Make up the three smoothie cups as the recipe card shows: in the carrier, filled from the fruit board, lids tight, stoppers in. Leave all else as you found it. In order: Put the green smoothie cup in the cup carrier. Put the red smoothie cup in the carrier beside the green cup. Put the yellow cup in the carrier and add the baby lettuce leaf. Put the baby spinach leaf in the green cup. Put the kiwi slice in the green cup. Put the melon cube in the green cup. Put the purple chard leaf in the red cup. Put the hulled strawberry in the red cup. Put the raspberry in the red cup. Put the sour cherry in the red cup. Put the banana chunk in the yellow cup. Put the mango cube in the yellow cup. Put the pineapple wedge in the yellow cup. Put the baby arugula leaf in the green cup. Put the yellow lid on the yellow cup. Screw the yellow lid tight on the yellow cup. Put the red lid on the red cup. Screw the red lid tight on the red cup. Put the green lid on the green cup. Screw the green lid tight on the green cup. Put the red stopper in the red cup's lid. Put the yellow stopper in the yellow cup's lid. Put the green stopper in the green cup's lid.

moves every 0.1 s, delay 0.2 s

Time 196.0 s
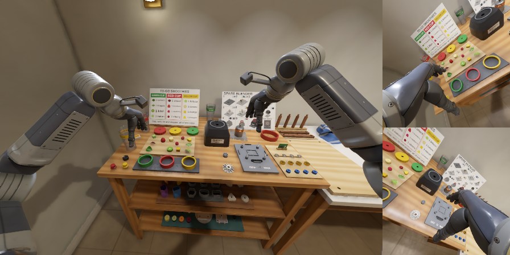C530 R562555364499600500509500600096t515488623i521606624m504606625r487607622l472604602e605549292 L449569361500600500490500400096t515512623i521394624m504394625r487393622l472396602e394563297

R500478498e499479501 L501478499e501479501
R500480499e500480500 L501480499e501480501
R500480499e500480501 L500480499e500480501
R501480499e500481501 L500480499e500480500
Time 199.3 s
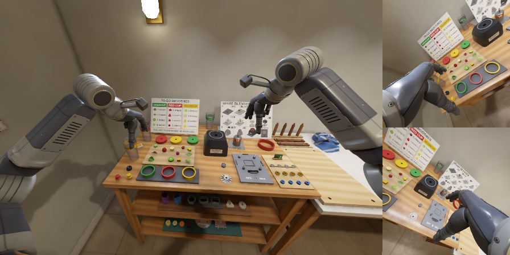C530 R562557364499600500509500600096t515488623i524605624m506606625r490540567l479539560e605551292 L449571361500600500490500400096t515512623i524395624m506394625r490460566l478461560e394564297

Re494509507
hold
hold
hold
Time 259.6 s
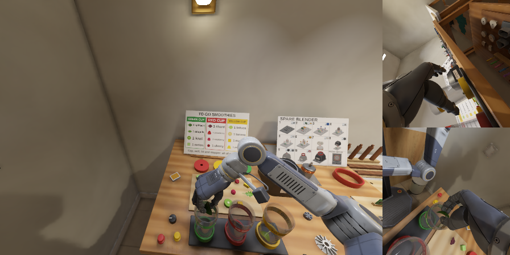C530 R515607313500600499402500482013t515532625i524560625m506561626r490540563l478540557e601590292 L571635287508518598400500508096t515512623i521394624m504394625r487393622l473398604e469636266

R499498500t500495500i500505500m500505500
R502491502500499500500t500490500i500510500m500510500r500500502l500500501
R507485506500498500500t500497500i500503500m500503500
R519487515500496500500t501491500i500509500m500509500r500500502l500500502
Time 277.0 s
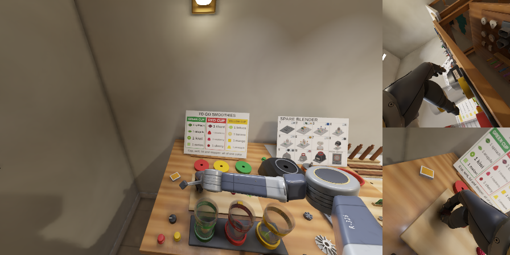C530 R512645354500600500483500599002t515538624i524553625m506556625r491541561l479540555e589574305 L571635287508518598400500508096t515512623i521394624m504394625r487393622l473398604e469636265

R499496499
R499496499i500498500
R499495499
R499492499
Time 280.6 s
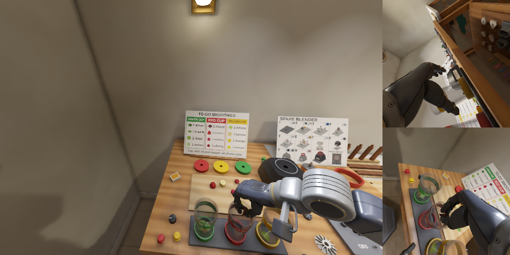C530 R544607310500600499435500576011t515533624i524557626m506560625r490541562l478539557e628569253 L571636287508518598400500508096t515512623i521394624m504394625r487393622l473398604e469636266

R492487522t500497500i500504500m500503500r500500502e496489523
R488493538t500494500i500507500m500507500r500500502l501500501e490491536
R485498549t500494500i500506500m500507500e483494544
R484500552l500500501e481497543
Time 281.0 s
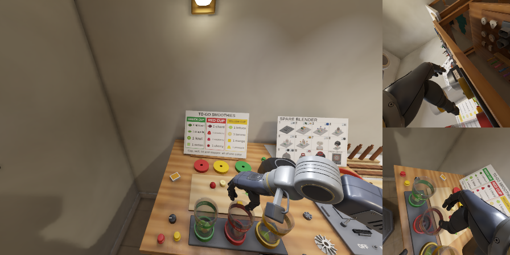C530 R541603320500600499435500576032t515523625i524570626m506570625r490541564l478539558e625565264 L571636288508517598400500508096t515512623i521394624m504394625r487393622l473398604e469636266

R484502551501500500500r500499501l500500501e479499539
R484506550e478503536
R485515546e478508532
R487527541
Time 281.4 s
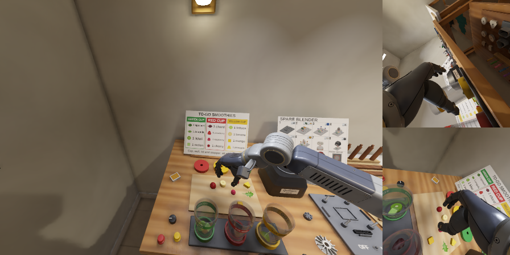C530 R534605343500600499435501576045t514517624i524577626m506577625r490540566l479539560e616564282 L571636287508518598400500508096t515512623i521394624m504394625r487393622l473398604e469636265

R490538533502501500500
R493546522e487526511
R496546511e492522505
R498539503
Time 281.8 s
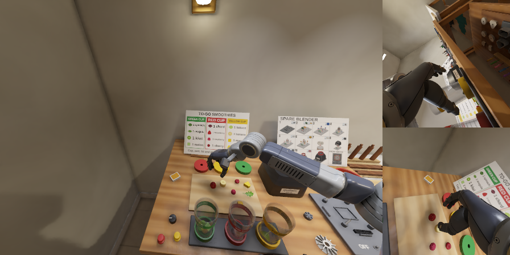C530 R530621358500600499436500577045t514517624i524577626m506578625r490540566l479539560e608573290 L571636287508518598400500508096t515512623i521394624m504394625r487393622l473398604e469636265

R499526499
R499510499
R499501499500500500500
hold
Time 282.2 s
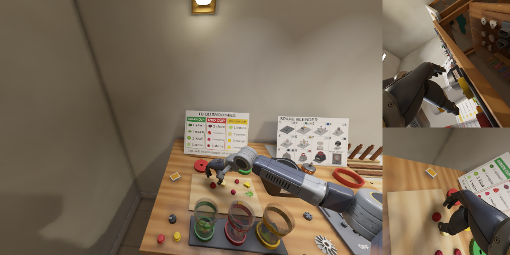C530 R529633359500600500436500577045t514517624i524577626m506578625r490540566l479539560e607579290 L571636287508518598400500508096t515512623i521394624m504394625r487393622l473398604e469636265

hold
R499514499
R499528499t501505500i500495500m500496500
R499528500t501513500i500487500m500488500
R500520500i500487500m500488500e497508500
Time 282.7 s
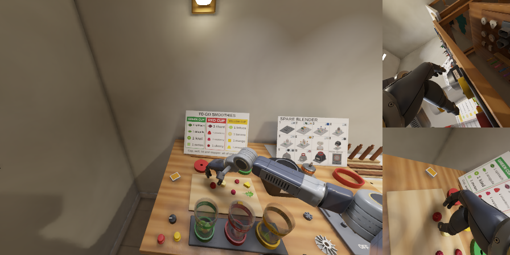C530 R529637359500600500436500577045t514517624i524577626m506577625r490540566l479539560e607582290 L571636287508518598400500508096t515512623i521394624m504394625r487393622l473398604e469636266

R499511499t500512500i500488500m500488500
Rt500499500i500498500m500495500
Rt500504499i499498499m500500499l500500499
Rr500500497l500500498
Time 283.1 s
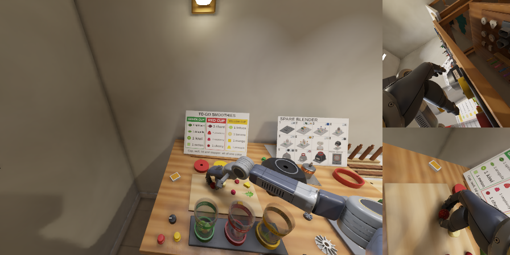C530 R529644360499600500436500577024t515527625i524565626m507566626r490540566l479539560e606585290 L571636287508518598400500508096t515512623i521394624m504394625r487393622l473398604e469636265

Rt501506498l501500497
R500498499t501504499m500499500r500500497
R499487499500499500500r500501498l500501498
R499473498500498500500
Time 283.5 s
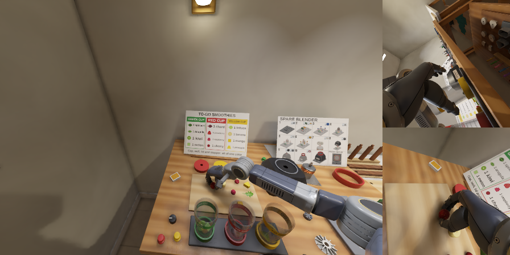C530 R529644360500600500436500577024t515527624i524565626m506567625r490540563l479539557e606585290 L571636287508518598400500508096t515512623i521394624m504394625r487393622l473398604e469636266

R500459495500496500500
R501451491500493500500e507476499
R503450484500492500500e510475495
R506453476500492500500e513479489
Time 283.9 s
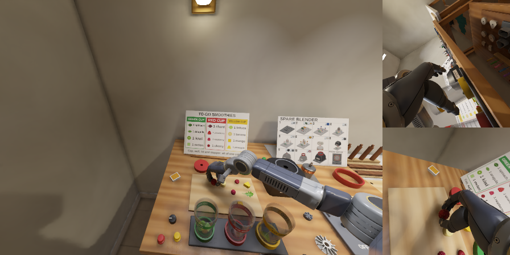C530 R530628358499600500431500572024t515527624i523565626m506567625r490541562l478540556e608577289 L571636287508518598400500508096t515512623i521394624m504394625r487393622l473398604e469636265

R508459467500492500500e515483484
R510465461500492500500e517487479
R511473456499493500500e519492474
R512478452499493500500e520494469
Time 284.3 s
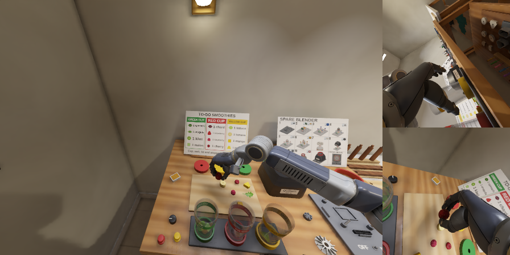C530 R533612347500600500424499565024t515527624i523565626m506567625r490541562l478540556e616569282 L571636287508518598400500508096t515512623i521394624m504394625r487393622l473398604e469636265

R513482450499493500500
R513485450499493499500
R512491451499493500500e514506464
R511500455499492500500e512509463
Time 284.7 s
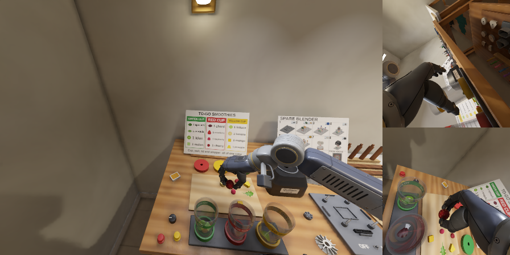C530 R540601324500600500416500555024t515527624i523565626m506567625r490541562l478540556e624567267 L571635287508518598400500508096t515512623i521394624m504394625r487393622l473398604e469636266

R507513470499493500500
R502523487499495500500
R499517497
R499505500500499500500
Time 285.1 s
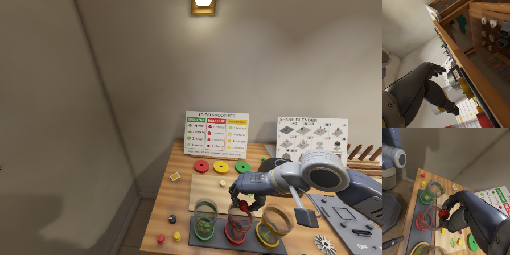C530 R544607311500600500411500546024t515527624i523565626m506567625r490541562l478540556e627575256 L571636288508517598400500508096t515512623i521394624m504394625r487393622l473398604e468636266

hold
Rt499504499i500497499r500500499l501500499
Rt499503499i500498499
R499499499t500501500i500499500m500499500l500500499
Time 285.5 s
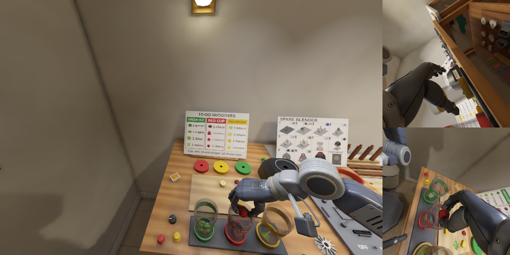C530 R544608310500600500411500546024t515527624i523565626m506567625r490541562l478540556e627576255 L571636287508518598400500508096t515512623i521394624m504394625r487393622l473398604e469636265

Rt501499500i500501500m500501500r500500501l500500501
Rt501498500i500503500m500502500r500500501
R499497499t500497500i500504500m500504500l500500501
R499488501500499500500t500496500i500505500m500505500
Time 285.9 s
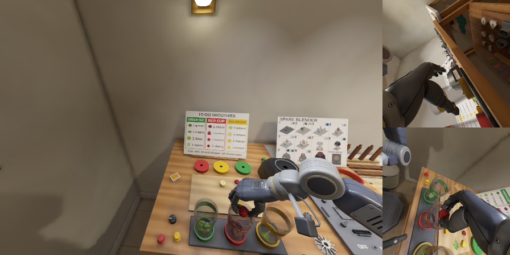C530 R544608310500600500411500546026t515526624i524566626m507568625r490541562l479540556e627576255 L571636287508518598400500508096t515512623i521394624m504394625r487393622l473398604e469636265

R500482505500497500500i500505500r500500502l500500501
R504489520500495500500l500500502
R507500536500493500500e493500524
R509508544500492500500r500500502e490503528
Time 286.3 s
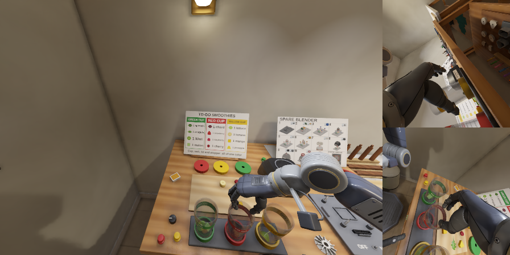C530 R544603313500600500410500543035t515522624i524572625m507572625r490541563l478540557e626574260 L571636287508517598400500508096t515512623i521394624m504394625r487393622l473398604e469636266

R509512545500492499500l500500501e488506529
R509515543501492499500e487507527
R509518541501492500500r500499501e486509525
R508524537501492500500l501499501e485512523
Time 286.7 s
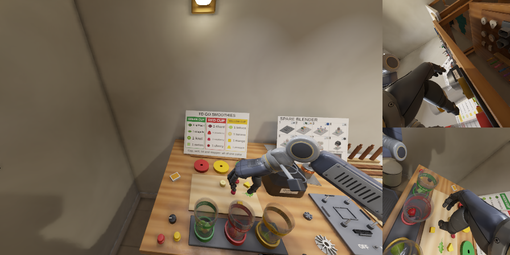C530 R549608334500600499405500530036t515522624i524573625m507572625r490541565l478540559e621575272 L571636287508518598400500508096t515512623i521394624m504394625r487393622l473398604e469636265

R507531532500491500500e484513522
R505537524501491500500e485516517
R503540516501492499500e487517512
R501535507501493499500e490515507
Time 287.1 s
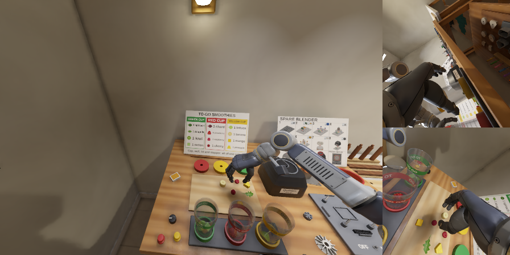C530 R552619348499600499402499519036t515522624i524573625m507572625r490540566l479539559e614581281 L571636287508518598400500508096t515512623i521394624m504394625r487393622l473398604e469636265

R500526501501495500500
R499513499
R499503499
hold
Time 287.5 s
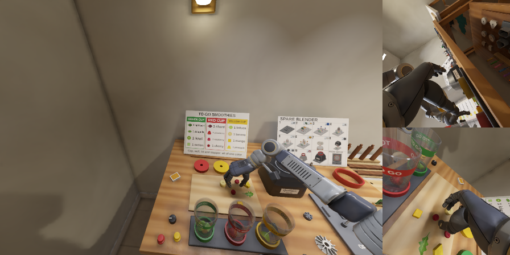C530 R553634351499600500400500509036t515522624i524573625m507572625r490540566l479539559e611587283 L571636287508518598400500508096t515512623i521394624m504394625r487393622l473398604e469636265

hold
R499514500
R500528501t500504500i500495500m500495500
R500528500t500505500
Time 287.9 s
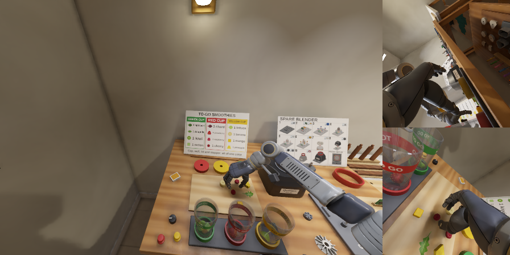C530 R553636351500600500400500510036t515522624i524573625m507572625r490540566l479539559e611588283 L571636287508518598400500508096t515512623i521394624m504394625r487393622l473398604e469636265

R499520500i500495500m500495500e497506501
R499510499t500504500i500494500m500495500e499501501
Rt500504500i500495500m500495500
R499499499t500504500i500494500m500495500
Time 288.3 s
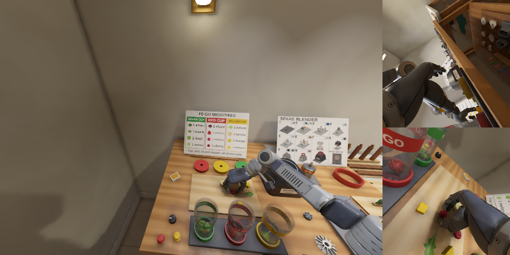C530 R554646352500600500400500509023t515527624i524566626m507566625r490540566l479539559e609592282 L571636287508518598400500508096t515512623i521394624m504394625r487393622l473398604e469636265

Rt500504500i500494500m500494500
Rt500504500i500494500m500495500
R499497499t500499500i500499500m500494500
R499488499500501499500t500503499i499497499m500499499
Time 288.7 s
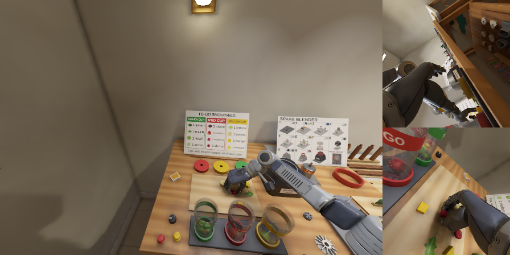C530 R553646352500600500400500509016t515530625i524561626m507560626r490540566l479539559e610592282 L571636287508518598400500508096t515512623i521394624m504394625r487393622l473398604e469636265

R499476499500502500500t500506498m500499498r500501498l500500498
R498463497500505500500i499497499m500500499r500500497
R498454494500507500500t500507499i500496499m500498500l500500497e511479496
R497452489500509500500t501506499r500500497e513477493
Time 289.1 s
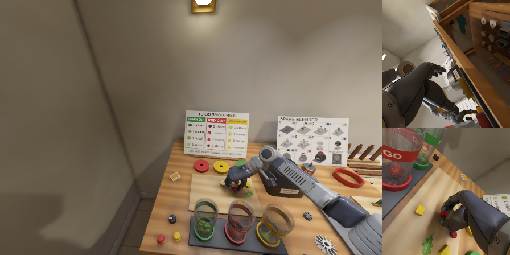C530 R553633351500600500401500515015t515530624i524560626m507560625r490540564l479539558e611588282 L571636287508518598400500508096t515512623i521394624m504394625r487393622l473398604e469636265

R495453483500510500500t501505499m499497499l500501498e514479489
R493457476500510500500e514480486
R492462470499510500500
R490469464499510500500m500498499r499501499
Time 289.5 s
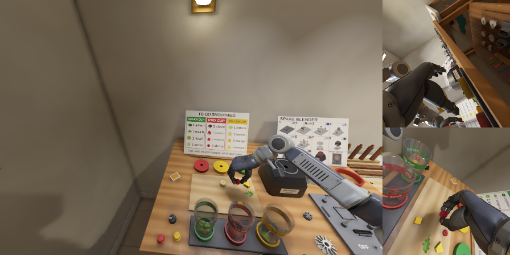C530 R552615344500600500404500528014t515531624i524560626m506559625r490540562l479540556e618578277 L571636287508518598400500508096t515512623i521394624m504394625r487393622l473398604e469636265

R489474459500510500500
R489479455500510500500e514487472
R488483454499509500500e513487472
R488491455499509500500e510493474
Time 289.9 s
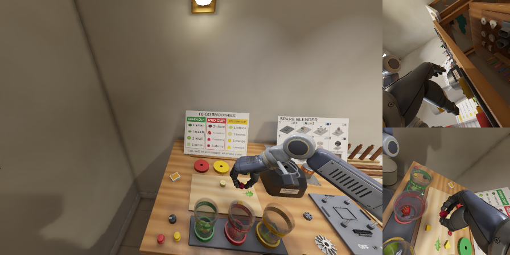C530 R547602325500600500410500544014t515531624i524560626m506559625r490541561l478540555e624572266 L571636287508518598400500508096t515512623i521394624m504394625r487393622l473398604e469636266

R489501460500510500500e508496474
R493513474499509500500e505503481
R497520490499506501500e501508489
R498515498
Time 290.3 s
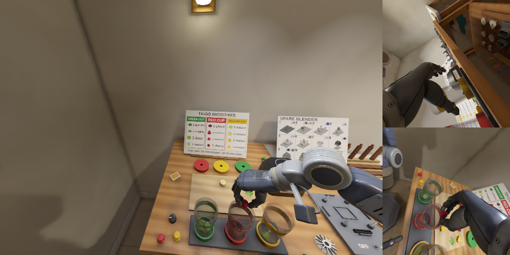C530 R544603311500600500416500555014t515531624i524560626m506559625r490541561l478540555e628570256 L571635288508517598400500508096t515512623i521394624m504394625r487393622l473398604e469636266

R499505499500501500500
hold
hold
R498498499t501504499i499497499m500499500
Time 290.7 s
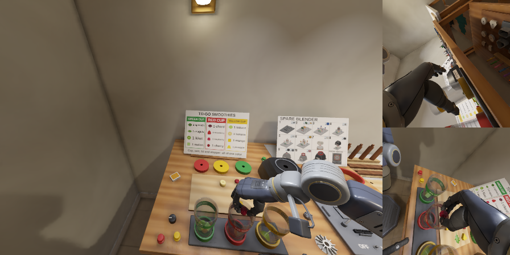C530 R544607311500600500418500557014t515531624i524560626m506559625r490541561l478540555e628572254 L571635287508518598400500508096t515512623i521394624m504394625r487393622l473398604e469636266

Rt500501500i500499500
Rt500499500i500501500m500501500
R499497499t500498500i500502500m500502500
R499487500500501500500t500497500i500504500m500504500
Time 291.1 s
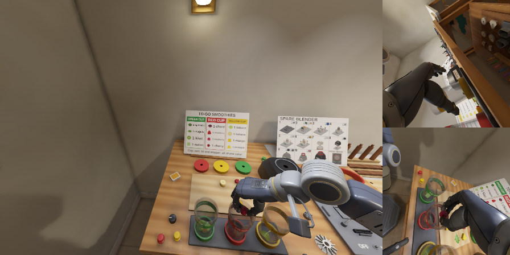C530 R544607311500600500418500557016t515529625i525561626m506559625r490541561l478540555e628572254 L571635287508518598400500508096t515512623i521394624m504394625r487393622l473398604e469636266

R500479503500504500500t500501500i500500499m500500499
R505483517500508500500t500496500i500506500m500506500r500500501l500500501
R510493534500510500500t500491500i500511500m500512500r500500502l500500502e497491513
R513506542500510500500t500492500i499511500e496496515 Le500499500
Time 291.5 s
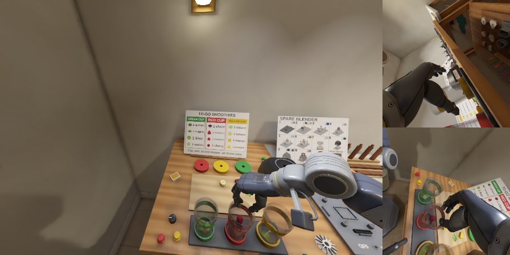C530 R546600317499600500423500564022t515527625i525565626m506564625r490541561l478540556e628568256 L571635288508517598400500508096t515512623i521394624m504394625r487393622l473398604e469636266

R514515543500510499500r500500502l500500502e496504515
R514519543501510499500r500500502e494507517
R513519543501509500500r500500502e493507518
R513519543501509500500r500500502e492507519
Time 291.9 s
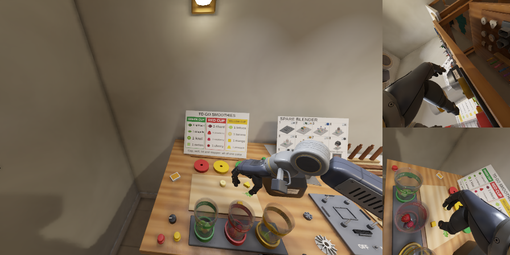C530 R551606333500600499432501574038t515520625i524573625m506573625r490541564l478540558e625568263 L571636287508518598400500508096t515512623i521394624m504394625r487393622l473398604e469636265

R514520543501509500500l501499501e491508519
R514520542501509500500r500499501e491509518
R513522541501510499500e489509520
R511529535501510499500e489511518
